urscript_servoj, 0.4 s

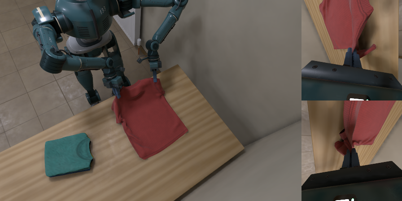R joints 110 9 -130 119 -127 66 5, 441 -43 937, 60 -4 -80, 70 50 51, 3. L joints 97 62 -122 129 -144 49 -31, 455 206 938, 60 -20 -77, -64 45 -62, 3. Torso joints 430. Base. Camera 954 -241 2010, -33 29 -90, 53 85 8
servoj([1.9217, 0.1557, -2.2671, 2.0763, -2.2246, 1.1573, 0.0853]) # right
rq_move(249) # right
servoj([1.6976, 1.0907, -2.1250, 2.2498, -2.5198, 0.8467, -0.5427]) # left
rq_move(249) # left
set_torso([0.430])
set_base([0.000, 0.000, 0.0000])

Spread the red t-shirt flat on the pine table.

servoj([1.8190, 0.1574, -2.3054, 2.1112, -2.4083, 1.0796, 0.1751]) # right
rq_move(255) # right
servoj([1.5369, 1.0653, -2.0849, 2.2579, -2.6247, 0.8327, -0.4913]) # left
rq_move(252) # left
set_torso([0.428])
